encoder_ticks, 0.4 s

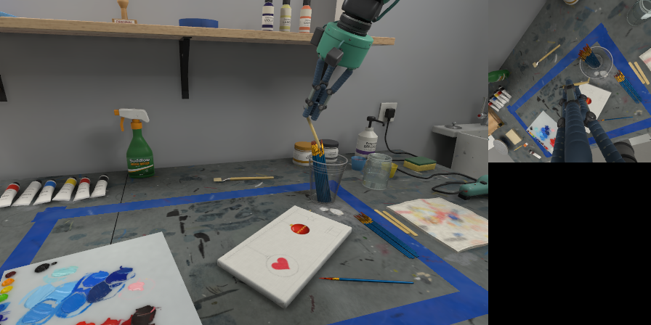R joints 19 19 21 101 36 26 -52, 759 -174 254, 37 15 -92, 6 -99 -13, 10. Torso joints 157. Camera 137 183 379, 90 -27 -35, -28 -96 2
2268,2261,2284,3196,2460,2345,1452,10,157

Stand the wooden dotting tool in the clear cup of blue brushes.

2343,2278,2313,3147,2628,2384,1333,6,157
